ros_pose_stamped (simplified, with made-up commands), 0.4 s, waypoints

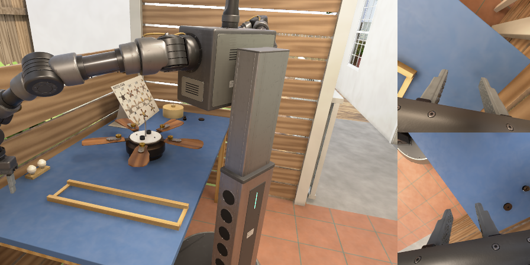R 425 -351 1067, 0 0 -100, 97 23 0, 40. L 366 755 852, 0 0 -100, 57 82 0, 56. Base. Camera -652 812 1436, 66 -64 -39, -68 -73 6
right_pose: {position: {x: 0.4249, y: -0.3507, z: 1.0668}, orientation: {x: 0.621, y: 0.784, z: -0.001, w: 0.001}}
right_gripper: {position: 0.0402}
left_pose: {position: {x: 0.3659, y: 0.7554, z: 0.8522}, orientation: {x: -0.299, y: -0.954, z: -0.001, w: 0.000}}
left_gripper: {position: 0.0556}
base: {forward: 0.0000, left: 0.0000, turn_left: 0.000}

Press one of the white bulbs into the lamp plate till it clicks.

right_pose: {position: {x: 0.4247, y: -0.3509, z: 1.0667}, orientation: {x: 0.621, y: 0.784, z: 0.000, w: 0.001}}
left_pose: {position: {x: 0.3664, y: 0.7551, z: 0.8525}, orientation: {x: -0.299, y: -0.954, z: -0.002, w: 0.001}}
base: {forward: -0.0002, left: 0.0000, turn_left: -0.203}
